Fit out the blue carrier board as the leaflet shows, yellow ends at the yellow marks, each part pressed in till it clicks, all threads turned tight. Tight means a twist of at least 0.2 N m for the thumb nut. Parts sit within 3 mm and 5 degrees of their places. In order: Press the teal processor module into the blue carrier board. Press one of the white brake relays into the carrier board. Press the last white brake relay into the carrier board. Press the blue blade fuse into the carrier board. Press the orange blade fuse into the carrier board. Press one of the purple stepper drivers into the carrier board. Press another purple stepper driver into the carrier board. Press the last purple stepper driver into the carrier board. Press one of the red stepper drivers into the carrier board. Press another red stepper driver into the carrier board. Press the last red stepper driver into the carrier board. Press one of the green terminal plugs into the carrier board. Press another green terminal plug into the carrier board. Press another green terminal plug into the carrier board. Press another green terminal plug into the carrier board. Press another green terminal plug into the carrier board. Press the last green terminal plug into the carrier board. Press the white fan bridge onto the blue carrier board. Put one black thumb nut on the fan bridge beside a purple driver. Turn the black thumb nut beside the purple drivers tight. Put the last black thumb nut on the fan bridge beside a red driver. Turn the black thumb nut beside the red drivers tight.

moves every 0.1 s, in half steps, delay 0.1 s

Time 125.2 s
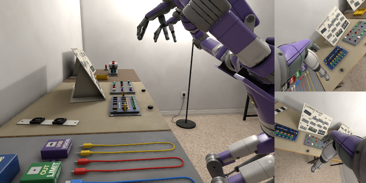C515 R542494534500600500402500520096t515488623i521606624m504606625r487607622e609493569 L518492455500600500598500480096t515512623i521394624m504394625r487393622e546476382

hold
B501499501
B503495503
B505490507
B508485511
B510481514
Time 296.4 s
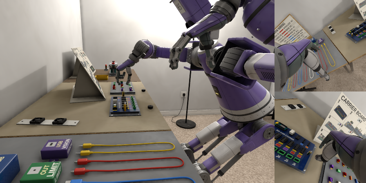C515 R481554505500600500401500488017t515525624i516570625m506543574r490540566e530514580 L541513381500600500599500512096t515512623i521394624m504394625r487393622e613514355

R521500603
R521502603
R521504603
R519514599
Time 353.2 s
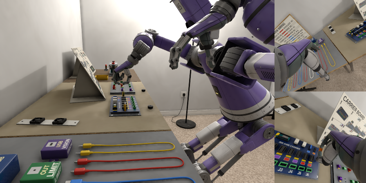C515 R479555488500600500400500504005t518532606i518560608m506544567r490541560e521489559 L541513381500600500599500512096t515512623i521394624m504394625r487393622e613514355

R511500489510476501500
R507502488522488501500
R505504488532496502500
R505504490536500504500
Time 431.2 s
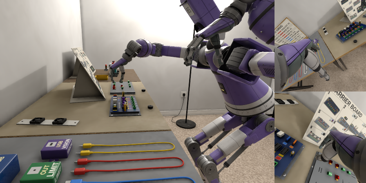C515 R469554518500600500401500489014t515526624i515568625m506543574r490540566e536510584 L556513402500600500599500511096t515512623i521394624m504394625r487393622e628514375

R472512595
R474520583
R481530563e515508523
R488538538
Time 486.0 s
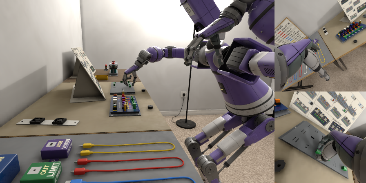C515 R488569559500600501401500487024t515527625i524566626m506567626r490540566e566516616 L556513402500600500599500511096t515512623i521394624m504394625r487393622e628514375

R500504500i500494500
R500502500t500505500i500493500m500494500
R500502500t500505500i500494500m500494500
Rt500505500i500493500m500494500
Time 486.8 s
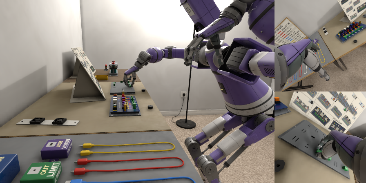C515 R488570559500600501401500487009t515533625i524557626m506558625r490540566e566516616 L556513402500600500599500511096t515512623i521394624m504394625r487393622e628514375

R500488500r500500497
R500472498t501511497r500500497
R503450484m499495498r500500497
R503438466
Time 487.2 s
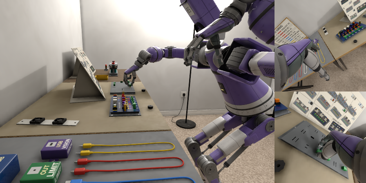C515 R488568559500600501401500487007t515535624i524557626m507558625r490540562e566516616 L556513402500600500599500511096t515512623i521394624m504394625r487393622e628514375

R505444438r500500497
R508464412500500498500e446478462
R508482396e436482451
R509494390r500501498e431486439
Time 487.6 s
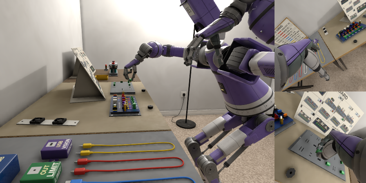C515 R489557547500600500401500487007t515535624i524557626m506558625r490540559e559512611 L556513402500600500599500511096t515512623i521394624m504394625r487393622e628513375

R511500390e433492435
R511498390e435488427
R511500390r500501499
R509500392
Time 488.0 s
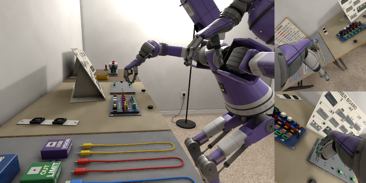C515 R491556524500600501401500487007t515535624i524557626m506558625r490541557e544509597 L556513402500600500599500511096t515512623i521394624m504394625r487393622e628514375

R509502392498502500500
R509500392r500502499
R511500392
R511500392
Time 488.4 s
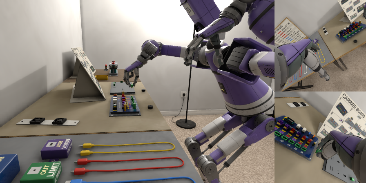C515 R493556500501600500401501488007t515535624i524557626m506558625r490542556e533508578 L556513402500600500599500511096t515512623i521394624m504394625r487393622e628513375

R511500392500500502500
R510500394
R508506394
R508512402
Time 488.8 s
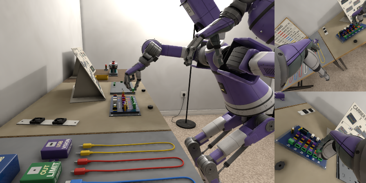C515 R495556477500600500401500488007t515535624i524557626m506558625r490544555e527508556 L556513402500600500599500511096t515512623i521394624m504394625r487393622e628513375

R507524424
R504530450
R501530474
R500522492
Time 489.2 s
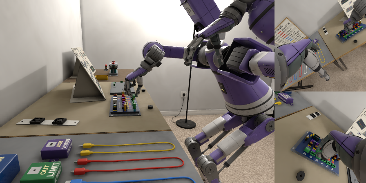C515 R497561461500600500401500488007t515535624i524557626m506558625r490544555e527510539 L556513402500600500599500511096t515512623i521394624m504394625r487393622e628513375

R500512498
R500504500
hold
hold
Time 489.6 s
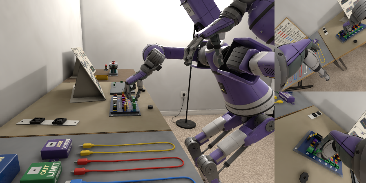C515 R497564459500600500401500488007t515535624i524557626m506558625r490544555e527512538 L556513402500600500599500511096t515512623i521394624m504394625r487393622e628514375

R500500500500502500500
hold
hold
hold
R500504500
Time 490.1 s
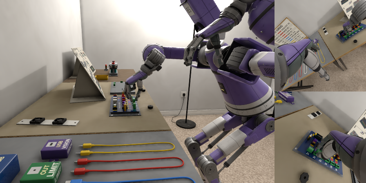C515 R497564459500600500401500489007t515535624i524557626m506558625r490544555e527512538 L556513402500600500599500511096t515512623i521394624m504394625r487393622e628514375

R500508498
hold
hold
hold
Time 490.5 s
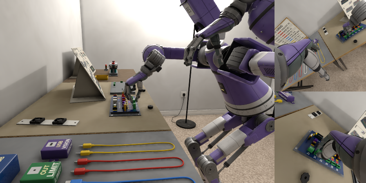C515 R497565459500600500401500489007t515535624i524557626m506558625r490544555e527512538 L556513402500600500599500511096t515512623i521394624m504394625r487393622e628514375

R500504500t503518494i498490496m500493497r500499501
R500506500t504522491i498488495m499491496
R500510502m499490496
R500512502t503522491i497487495
R500514502i497487495r500500499
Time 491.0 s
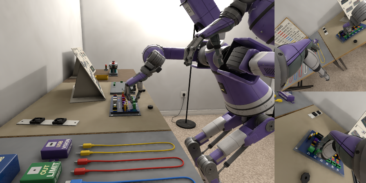C515 R497566459500600500401500489006t515536624i524557626m506558625r490543556e527513538 L556513402500600500599500511096t515512623i521394624m504394625r487393622e628514375

R500516502
hold
hold
R502518500t504525490i497486495m500489495
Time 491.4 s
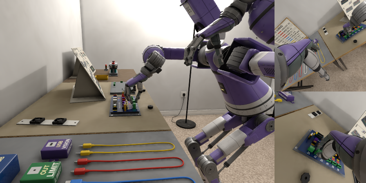C515 R497566459499600500401499489006t514536624i524556626m506557625r490543555e527513538 L556513402500600500599500511096t515512623i521394624m504394625r487393622e628513375

R502522500t505526489i497485494m500488494
R502526500t505527489
R500528500t504527489m499487494
R502530500
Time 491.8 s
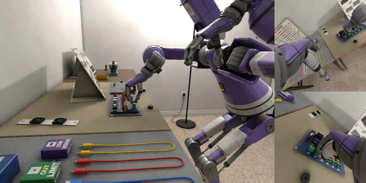C515 R497567459499600499401499489006t515535624i525555625m507557625r490543555e527514538 L557513402500600500599500511096t515512623i521394624m504394625r487393622e628513375

R502532498502500496500
hold
hold
R502522500
hold
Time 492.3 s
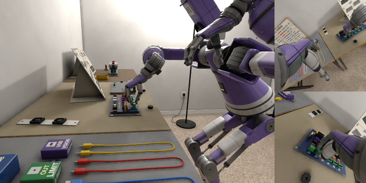C515 R496568459499600500401499490006t514535624i525555625m506557625r490543555e527514538 L556513402500600500599500511096t515512623i521394624m504394625r487393622e628514375

R502520500
R502514498
R502506498
R502500496
R502496496
R502496498
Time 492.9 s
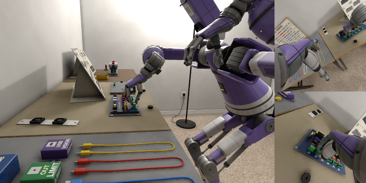C515 R497568459500600500401500490006t514535624i525556626m506557625r490543555e527514538 L556513402500600500599500511096t515512623i521394624m504394625r487393622e628514375

R502496498
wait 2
R502498496t502514495i497492497m500493497
Rt500500499i500499500m500499500
Rt500499500i500501500m500501500
Rt500499500i501502500m500502500
Rt500499500i500502499m500502499
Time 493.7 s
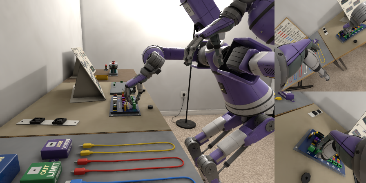C515 R497567459500600500401500490009t514533624i525557626m506558626r490543555e527514537 L556513402500600500599500511096t515512623i521394624m504394625r487393622e628513375

Rt500498500i500503500m500502500
R500500500t501493500i499509499m500508499r500499504
Rt501495500i499508500m500507500r500497506
Rm500505500r500497507
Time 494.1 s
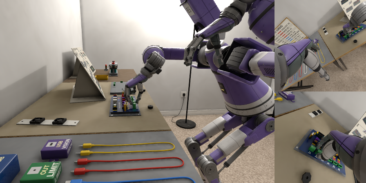C515 R497567459500600500401500489015t514531624i525561626m506562625r490542556e527514537 L556513402500600500599500511096t515512623i521394624m504394625r487393622e628514375

R500498502i499502500r500499506
R500486502i499500500r500500505
R498470504
R493452518
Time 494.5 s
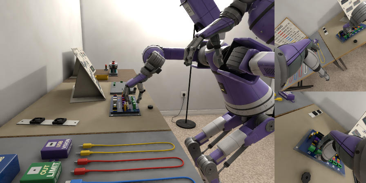C515 R497566459500600500401500489024t515528624i524567625m506567625r490540564e527513538 L556513402500600500599500511096t515512623i521394624m504394625r487393622e628514375

R486442537
R477450567
R468470591
R464486605
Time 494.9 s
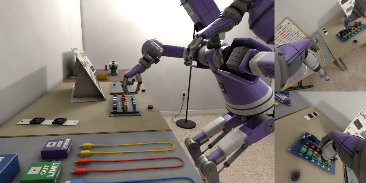C515 R494556467500600500401500489024t515527624i524567625m506567625r490540566e527508546 L556513402500600500599500511096t515512623i521394624m504394625r487393622e628514375

R463496607
R463500607
R463502607
R463502609
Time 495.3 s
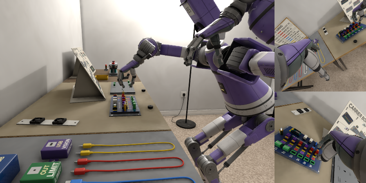C515 R486554489500600500401500489024t515527624i524567625m506567625r490540566e529507566 L556513402500600500599500511096t515512623i521394624m504394625r487393622e628514375

R463500607500498500500
R463500609e537500580
R463500607
R463500607
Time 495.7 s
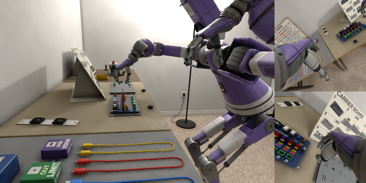C515 R479554512500600500401500488024t515527624i524567625m506567625r490540566e536509584 L556513402500600500599500511096t515512623i521394624m504394625r487393622e629513375

R463500609
R464500605
R463500607
R463500607
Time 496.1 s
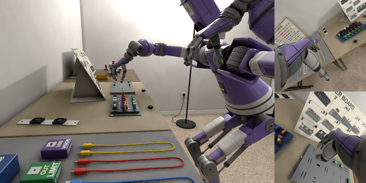C515 R470554538500600500401500488024t515527624i524567625m506567625r490540566e545511598 L556513402500600500599500511096t515512623i521394624m504394625r487393622e629513375

R463502607
R466512601
R468522595
R475536569
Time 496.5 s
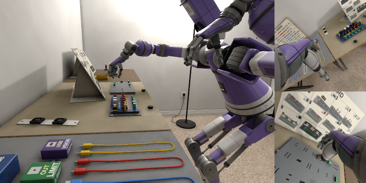C515 R463555558500600500401500488024t515527624i524567625m506567625r490540566e549512603 L556513402500600500599500511096t515512623i521394624m504394625r487393622e629513375

R484544543
R493540520
R498526506
R500512500
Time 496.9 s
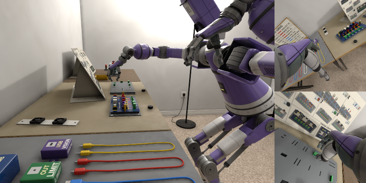C515 R459563569500600500401500488024t515527624i524567625m506567625r490540566e551516604 L556513402500600500599500511096t515512623i521394624m504394625r487393622e629513375

R500504500
hold
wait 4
R500506500500498500500
R500514500e498498500
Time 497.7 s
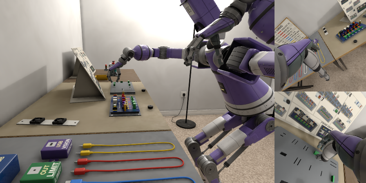C515 R459565569500600500401500489024t515527624i524567625m506567625r490540566e551516604 L556513402500600500599500511096t515512623i521394624m504394625r487393622e629513375

R500520502500498500500
R500520502500498500500
R500516500
R500514500t500502500i500497500m500497500
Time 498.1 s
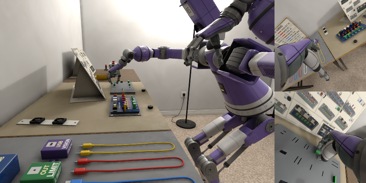C515 R459568569500600500401500487024t515527624i524567625m506567625r490540566e551517605 L556513402500600500599500511096t515512623i521394624m504394625r487393622e628514375

R500508500t500504500i500495500m500495500
R500504500i500495500m500495500
R500504500t500503500i500495500m500495500
Rt500503500i500495500m500495500
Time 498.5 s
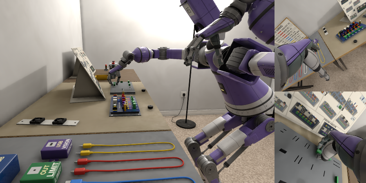C515 R459570569500600500401500487017t515530624i524562625m506563625r490540566e551518604 L556513402500600500599500511096t515512623i521394624m504394625r487393622e628514375

Rt500503500i500495500m500495500
Rt500503500i500494500m500495500
Rt500504501i500499500m500499500
Rt500503499i499498499m500498499
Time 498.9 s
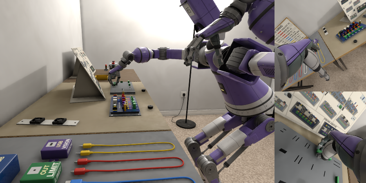C515 R459571569500600500401500487010t515533624i524558626m507558626r490540566e551518604 L556513402500600500599500511096t515512623i521394624m504394625r487393622e628514375

R500498500t501507498i499496498m499496498r500501498
R500488500t501510496i499493497m499494497r500500497
R500470498
R504444490t501511496i499493498m500494497r500500497
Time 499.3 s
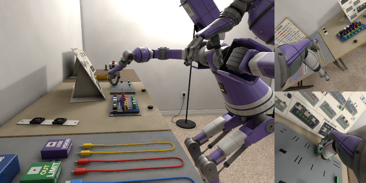C515 R459570569500600500401500487008t515534624i524557625m506557625r490541564e551517604 L556513402500600500599500511096t515512623i521394624m504394625r487393622e628514375

R509426476r500500497
R518428451t501511497m500494498
R525444427r500500497
R532468409
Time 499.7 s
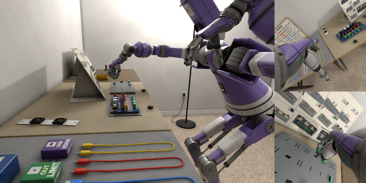C515 R461556563500600500401500487007t515534624i524556626m506557625r490540561e551513604 L556513402500600500599500511096t515512623i521394624m504394625r487393622e628514375

R536486399e477484475
R536498397r500501498e475486471
R536500397e471488465
R538502398
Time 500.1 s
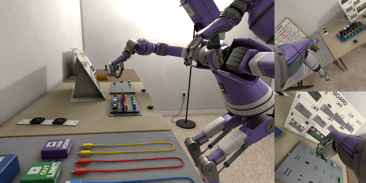C515 R469552543500600500401500487007t515534624i524556625m506557626r490541558e546510599 L556513402500600500599500511096t515512623i521394624m504394625r487393622e628514375

R538502398r500501499
R536500397
R537500393500502500500
R538500396r499501499
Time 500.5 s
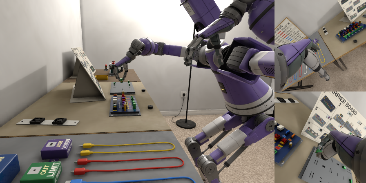C515 R477552521500600500401500487007t515534624i524556625m506557626r490542557e539508590 L556513402500600500599500511096t515512623i521394624m504394625r487393622e629513375

R539500394
R538498396e469486423
R536500397e473486419
R538502396
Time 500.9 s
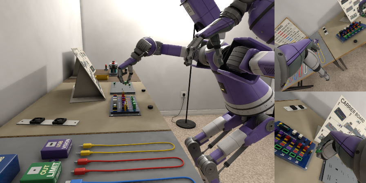C515 R486552496500600500401500488007t515534624i524556625m506557626r489543556e530506569 L556513402500600500599500511096t515512623i521394624m504394625r487393622e628514375

R536504395
R536514401
R532530413
R523544439498502500500
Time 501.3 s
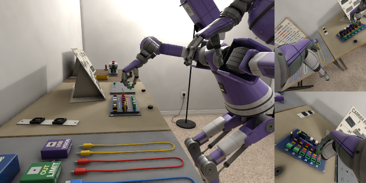C515 R494554474500600501401500488007t515534624i524556625m506557626r489543556e527506550 L556513402500600500599500511096t515512623i521394624m504394625r487393622e628514375

R512548464
R505542486
R502528496
R502514500
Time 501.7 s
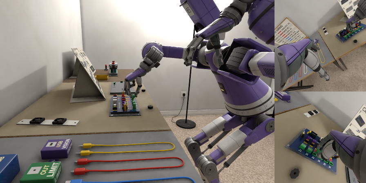C515 R496562467500600500401500489007t515534624i524556625m506557626r489543556e527510546 L556513402500600500599500511096t515512623i521394624m504394625r487393622e628514375

hold
hold
hold
Rt502512496
hold
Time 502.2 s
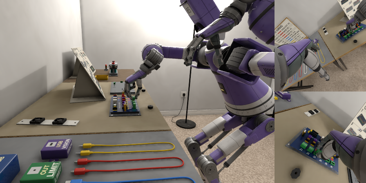C515 R496564467500600500401500489007t515534624i524556625m506557626r489543556e527511546 L556513402500600500599500511096t515512623i521394624m504394625r487393622e628514375

hold
R498504500
R496506500
R498506498
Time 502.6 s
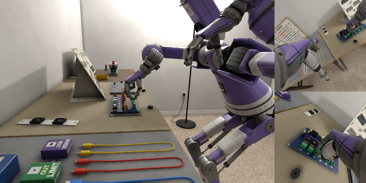C515 R496565467500600500401500489007t515534624i524556626m506557626r489543556e527511546 L556513402500600500599500511096t515512623i521394624m504394625r487393622e628514375

hold
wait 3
R500500502
hold
hold
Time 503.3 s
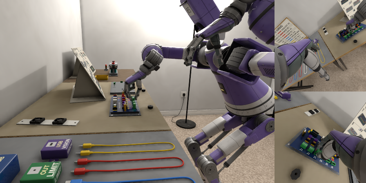C515 R496565467500600500401500489007t515534624i524556626m506557626r489543556e527512546 L556513402500600500599500511096t515512623i521394624m504394625r487393622e628514375

hold
R500502500t503517494i498491496m499491495
R500506500t503522492i497489495m499489494
R500510500
R500512500i497489496
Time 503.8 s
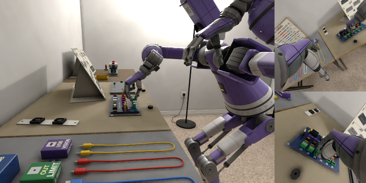C515 R496566467500600500401500489006t515534624i524556625m506556625r489543556e527512546 L556513402500600500599500511096t515512623i521394624m504394625r487393622e628514375

R500512500t503522491
R500514502
R500514502
hold
